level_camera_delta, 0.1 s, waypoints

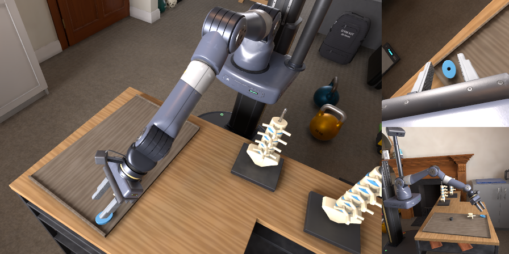R -169 634 305, -57 74 -35, -52 0 85, 48. Base. Camera 716, 7 73 68, 100 -9 0

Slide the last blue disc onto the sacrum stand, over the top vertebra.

R499506498499500501500 B499500500
